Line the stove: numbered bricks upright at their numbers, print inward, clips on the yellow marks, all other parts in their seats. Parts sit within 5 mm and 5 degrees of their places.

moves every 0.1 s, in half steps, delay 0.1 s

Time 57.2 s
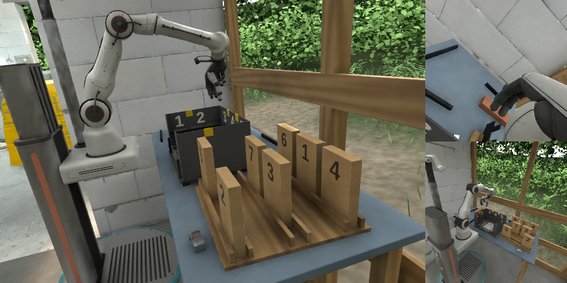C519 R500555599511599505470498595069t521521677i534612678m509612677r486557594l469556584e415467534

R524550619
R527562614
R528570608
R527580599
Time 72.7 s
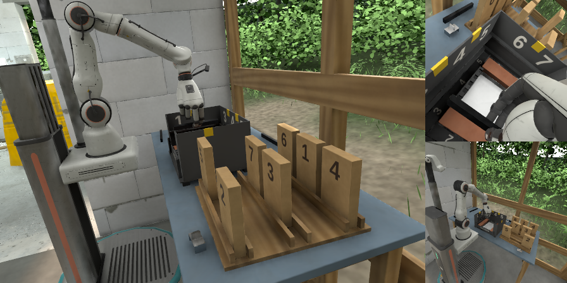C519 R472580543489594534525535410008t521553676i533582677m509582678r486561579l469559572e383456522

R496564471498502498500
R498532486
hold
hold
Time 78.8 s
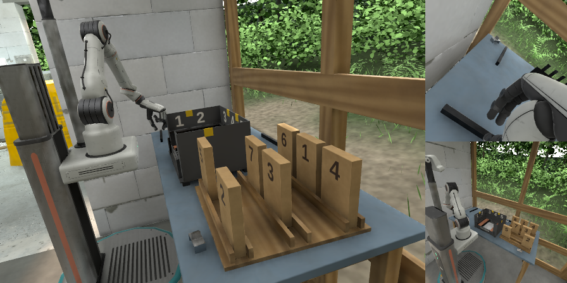C519 R405602646501600500598499519025t521543677i534590678m509590678r486557594l469556585e373466560

R502514498
R502530498502500502500
R502538498
R502536498t500503500i500496500m500497500
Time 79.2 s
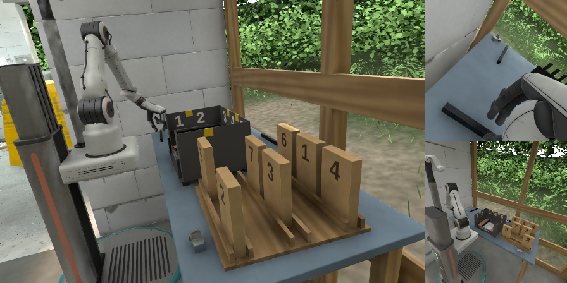C519 R406606646500600500598500519025t521543677i534590678m509590678r486557594l469556585e373467564

R500528498t500505500i500494500m500495500
R500520498t500505500i500493500m500495500
R500510498t500504500i500493500m500495500
Rt500504500i500493500m500495500
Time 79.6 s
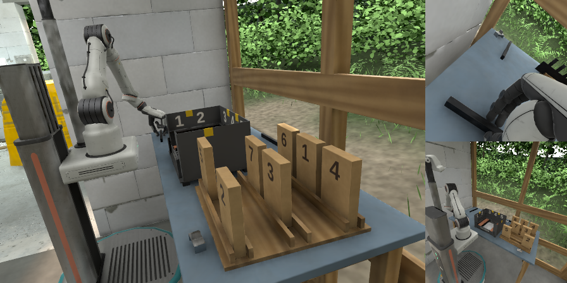C519 R406612646500600500598500519015t521548677i534583679m509585678r486557594l469556585e373469567

Rt500504500i500498499m500495500
Rt500499500m500498500
Rt501513496i498491497m499495497r500500498l501500498
Rt503525491i497484495m499489494r500500496l501501496
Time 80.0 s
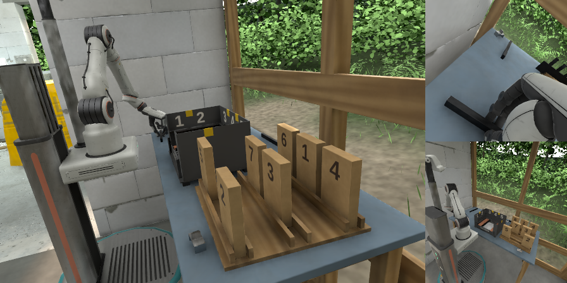C519 R406612646500600500598500519011t521549677i534581678m509581679r486557594l469556585e373469567

R501496496t504535486i496480493m499484492r500500496
R504478488500502500500i496482493r500500496l501501496
R508456475500506502500i496482493r500500496l501501497
R518424450499514504500i496482493r500500496l501501497
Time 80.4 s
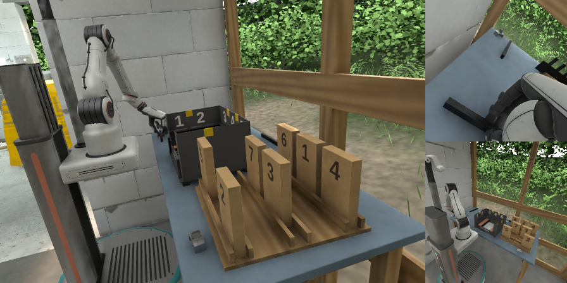C519 R406610645500600500598500518008t521550676i534579678m510580678r486557589l470557580e373467563

R530402428499526506500r500501496l500501497
R538396413499532508500
R543404406499534508500r499501496l500501497
R548414402498536510500
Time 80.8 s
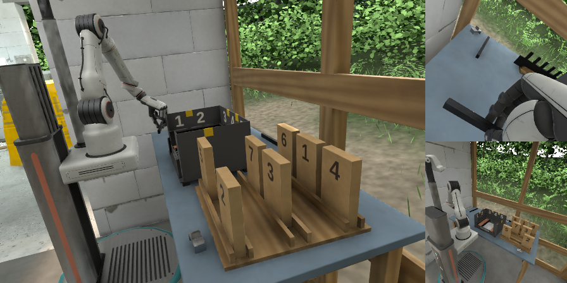C519 R413590628495600501600505498008t521551676i534579679m510580678r486558584l470558576e375458540

R550420401498538510500r499501497l500501497
R553424397499540508500
R553426395499540508500r500502498
R553430393501540508500
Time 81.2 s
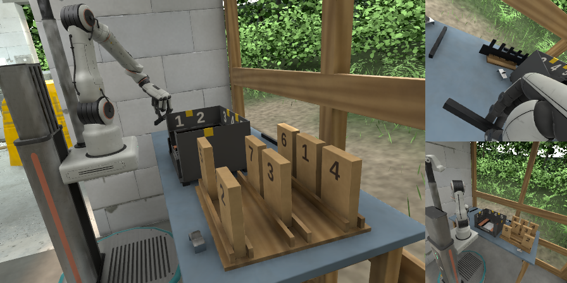C519 R423573607489599505595512470008t521551676i534579679m510580678r486559581l469559573e373455519

R555432393501540508500
R558434392501542508500t505534486r500502499
R560438388501542506500
R561448386501542506500
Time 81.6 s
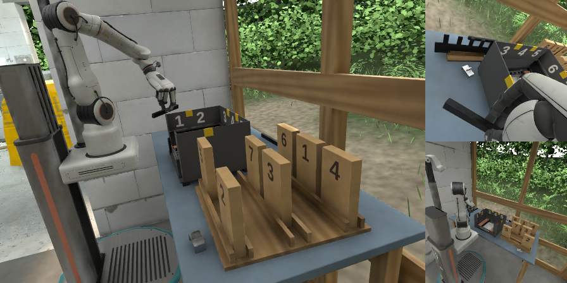C519 R435559584484598513580520443007t521551676i534579679m510580678r486561580l469559573e364456505

R562460386503540507500
R568484387503540505500
R572508388503540505500
R574540392504538503500
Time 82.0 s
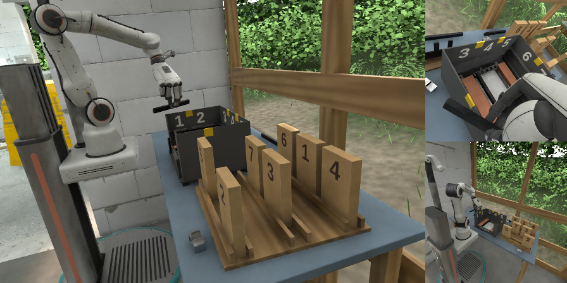C519 R449554560484596522558527423007t521551676i534579679m510580678r486561579l469559573e357457507

R570564402502538502500
R564584417502536500500
R560596428502532500500
R554606438502526500500
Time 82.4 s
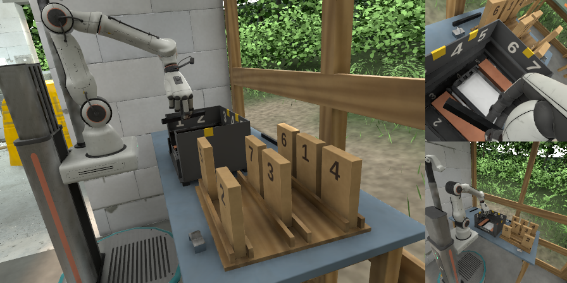C519 R463569541488594531535533412007t521551676i534579679m510580678r486561579l469559573e369455517

R551606449500518498500
R538590462499512496500
R524560475
R512528486
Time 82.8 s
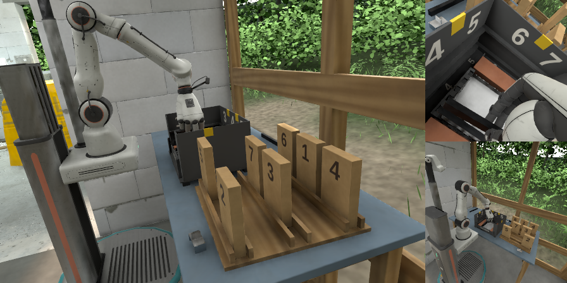C519 R473590531491594534524535410007t521551676i534579679m510580678r486561579l469559573e386456521

hold
hold
R500496500
R500500500
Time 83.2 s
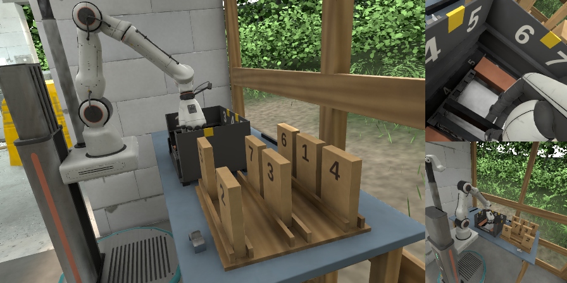C519 R474593530492594533524534409007t521551676i534579679m510580678r486561579l469559573e387456521

R498508500498504500500
R496514501496506497500
R498516502498504498500
R498512500
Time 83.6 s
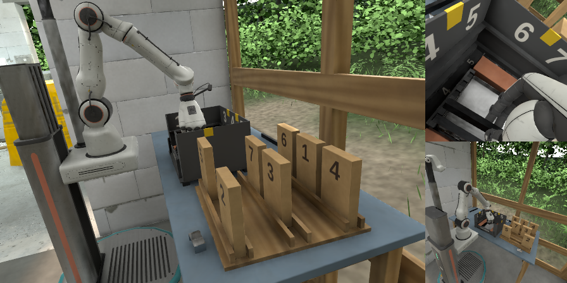C519 R474595531494595532522532408007t521551676i534579679m510580678r486561579l469559573e389457522

R499506494
R501500492
R499498496494500499500
R497500504488500496500
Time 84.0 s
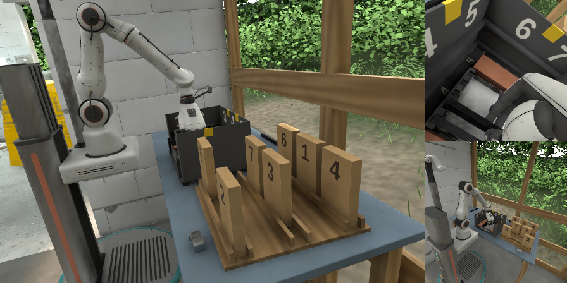C519 R474597530494595532522532408007t521551676i534579679m510580678r486561579l469559573e390457522

R497502506486500496500
R497502506486500496500
hold
hold
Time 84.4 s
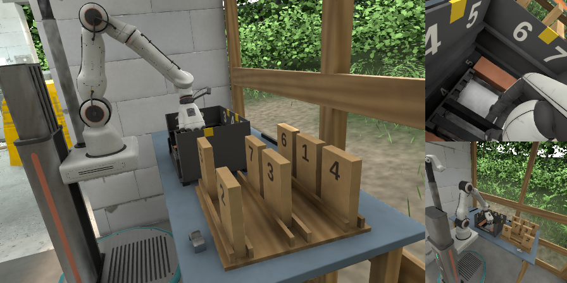C519 R474598531497597522523522405007t521551676i534579679m510580678r486561579l469559573e392457524

hold
Rt503518494i498491496m499492496
Rt500499500i500499500m500499500
Ri500501500m500501500
R498496498t500498500i500501500m500502500
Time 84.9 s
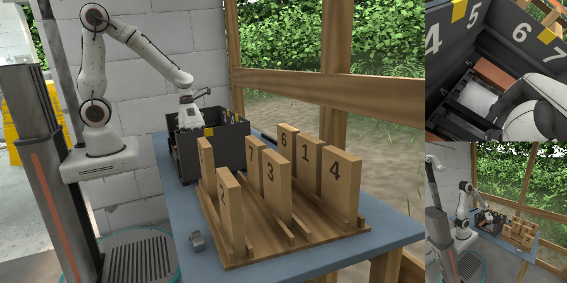C519 R474598531497597522523522405010t521549676i534580679m510581678r486561579l469559573e391457524

R498492498t500498500i500502500
R501482496t500498500i500503500m500502500
R501468494t500496500i499507500m500504500r500497504l501498503
R500454490498496500500t500498500i500504499m500503500r500496505l501497504
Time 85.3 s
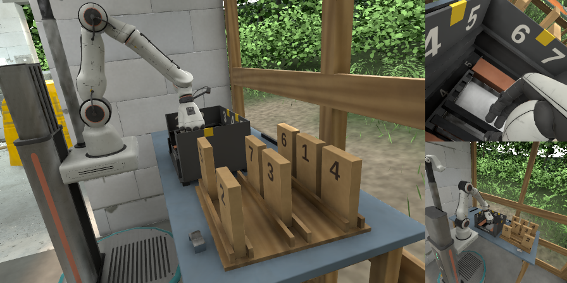C519 R474595530497597522523522405015t521547677i534583679m510583678r486561580l469559573e389457523

R498424475496480501500t500494500i500507499m499507500r500497509l501496505
R496398459491460505500t500489500i500510500m499511500l500499507
R497394441489450504500i500511500m499512500l500499505
R501408429491446505500r500500503l500501504
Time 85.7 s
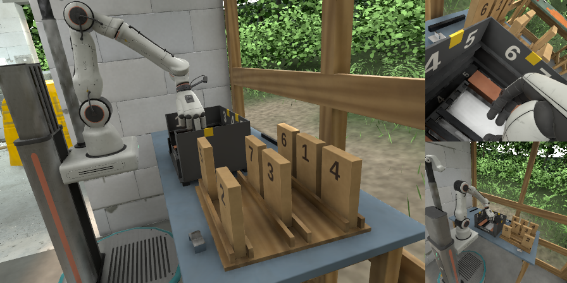C519 R473577523491598517541519411035t521538677i534594678m509594678r486557589l469556580e372455518

R507424420491444503500m500503500r500500503l501500503
R509436414494446497500r500500503
R511450419495450493500r500500503
R510462425497456491500
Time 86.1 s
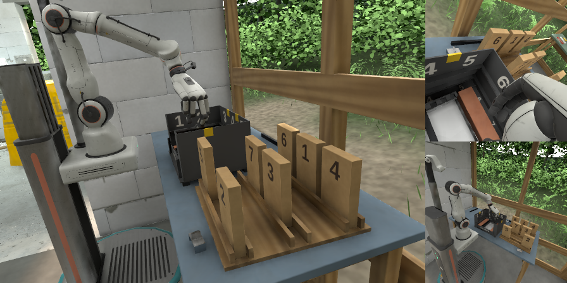C519 R475562505486599508574516434043t521534676i534598678m509599678r486557592l470556584e358456519

R509472431498460489500
R511478433498464488500
R510482439498468488500
R509486445498472488500
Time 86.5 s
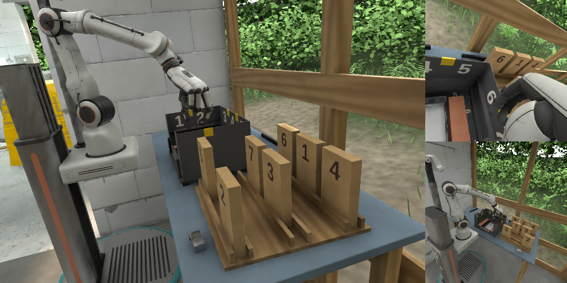C519 R477556490491600504591509459043t521534676i534598678m509599678r486557594l470556584e356457523

R506488446498474488500
R506490448498474488500
R508492449498474488500
R508494449498474488500
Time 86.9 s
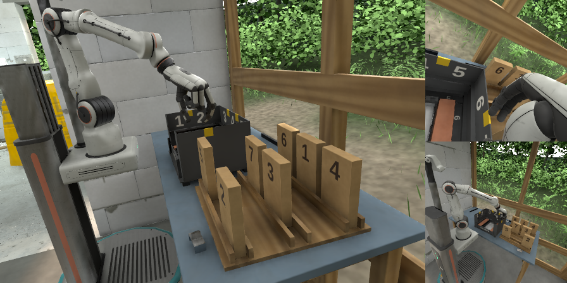C519 R479553479500600502598501479043t521534676i534598678m509599678r486557594l470556584e360456525

R509494445498474489500
R509496441498474489500
R508504434500472488500
R508512426500468488500
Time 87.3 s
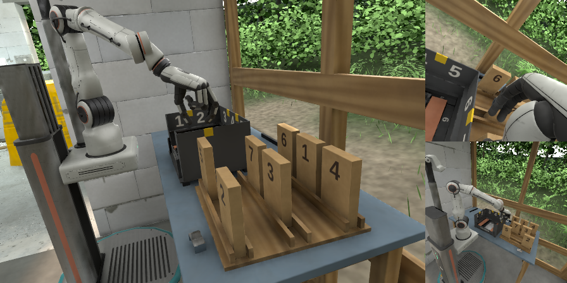C519 R482552466508600502600492499043t521534676i534598678m509599678r486557594l470556584e370455520

R508518426500470488500
R506526438500474490500
R501524458499482494500
R499514482498492498500
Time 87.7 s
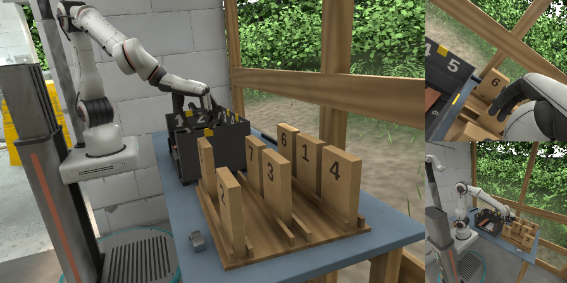C519 R483557452515599505597484520043t521534676i534598678m509599678r486557594l470556584e382456508

hold
hold
hold
hold
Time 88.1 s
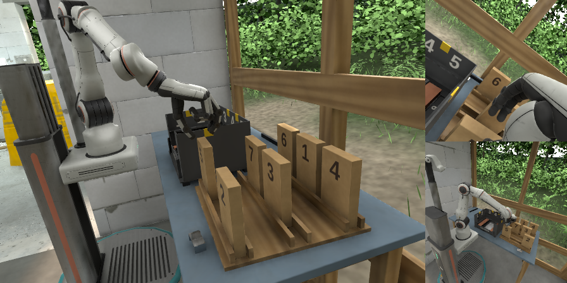C519 R483558451516599504596484522043t521534676i534598678m509599678r486557594l470556584e382456507

hold
R499500504
hold
hold
hold
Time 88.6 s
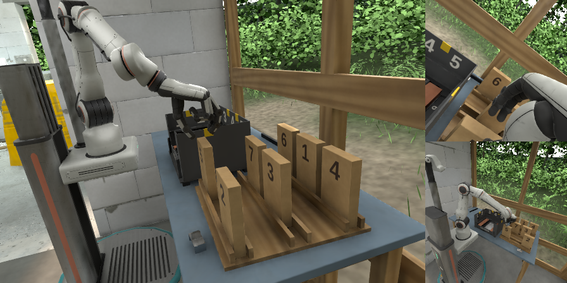C519 R483558451516599504596484522043t521534676i534598678m509599678r486557594l470556584e382456507

R500512500
R502528500500498502500
R502538500
R502536500500500500500t500503500i500497500m500497500
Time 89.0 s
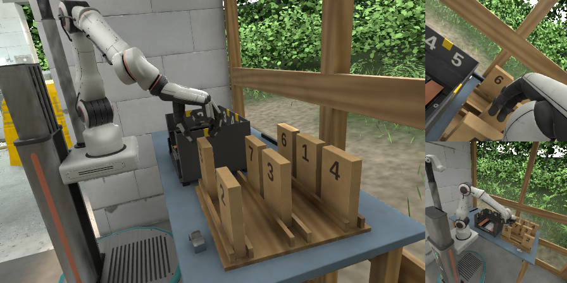C519 R484563451515599504596485523043t521534676i534598678m509599678r486557594l470556584e384457505

R500528502t500505500i500495500m500495500
R500520502i500495500m500495500
Rt500504500i500495500m500495500
R500502502t500504500i500495500m500495500
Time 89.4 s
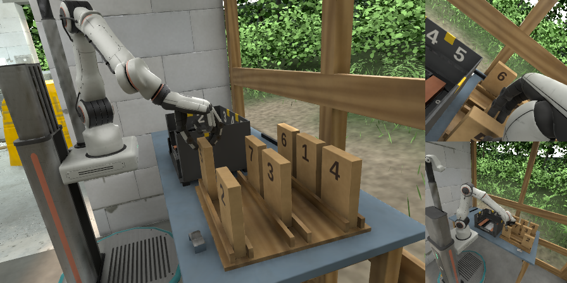C519 R484568451515599504596485522033t521539676i534593678m509593678r486557594l470556584e386457503

Rt500504500i500499500m500495500
Rt500504500m500501500
Rt501505499i499496499m500497499r500500499
Rt502517495i498489497m500490496r500500496l500500497
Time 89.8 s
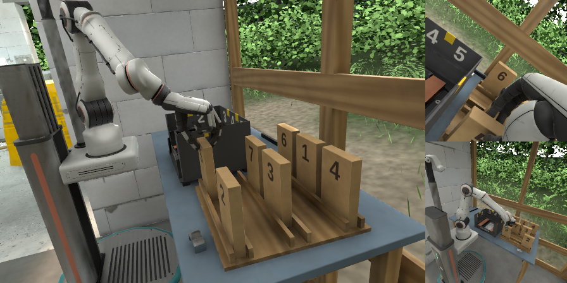C519 R484568451515599504596485522028t521543677i534592678m509592678r486557594l470556584e385457503

R498498502t503528490i498483495m499483493l501500496
R498486502t503532488i498483494m499483492r500500496l501501496
R500472502t504532489i498483495m499483493r500500496l501501496
R500452500r499500496
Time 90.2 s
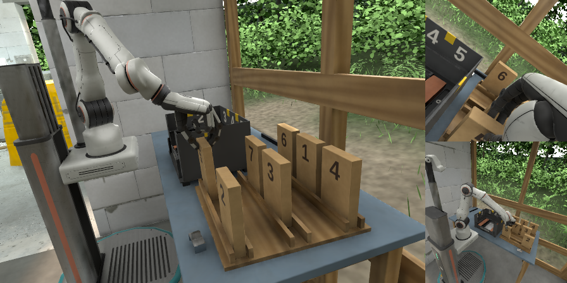C519 R484567451514599505596485522024t521543676i534589678m509589678r486557588l470556579e385457504

R502432502t504533488r499501496l500501497
R513402510r500501496l500501497
R523368518
R528352525r500501496l500501497
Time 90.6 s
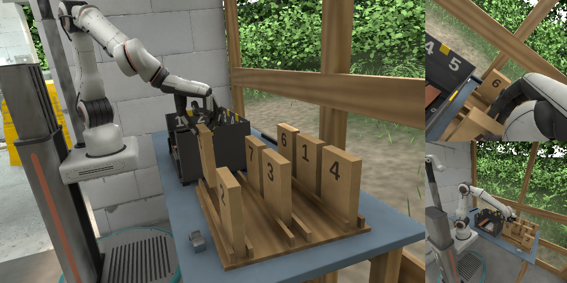C519 R487548453515599504596485522024t521543676i534588678m509588678r486558584l470558575e380456510

R528356527
R527364533
R526370543r499502498l500501499
R521396574
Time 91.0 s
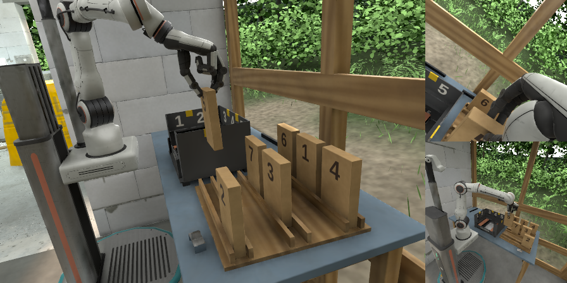C519 R493519460514599504596485522024t521543676i534588678m509588678r486559581l469559573e377455515

R515428608
R508462627
R501486634503498496500
R498514629
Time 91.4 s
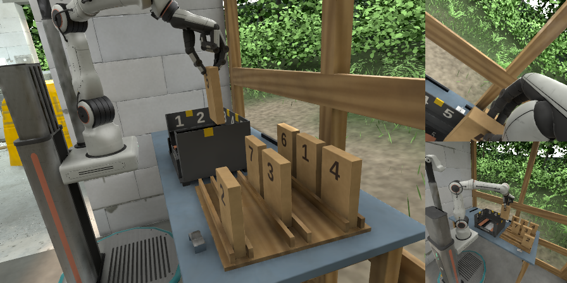C519 R496511486515599504596485522024t522543676i534588678m509588678r486560580l469560573e366455522

R499536619501496494500
R506572588503494494500
R516604555503494494500
R522624518
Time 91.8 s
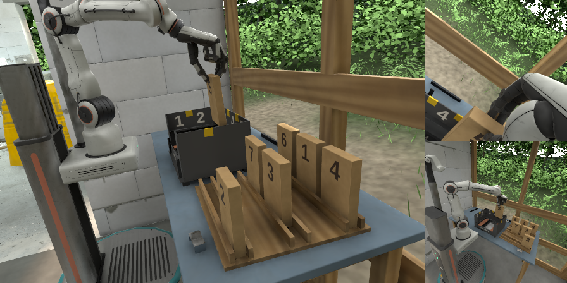C519 R498527506517598505595482526024t522543676i534588678m509588678r486560580l469560573e360456523

R523620496503498496500
R517592484
R509560483
R504524488
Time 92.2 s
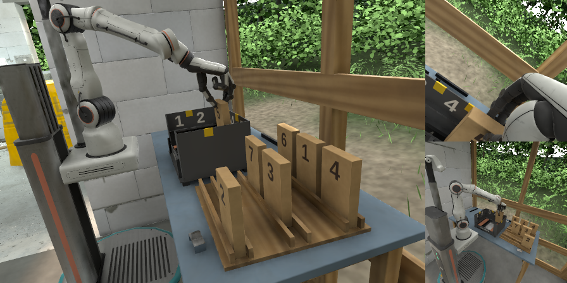C519 R502548505518598506595481526024t522543676i534588678m509588678r486560580l469560573e369455519

hold
hold
hold
hold
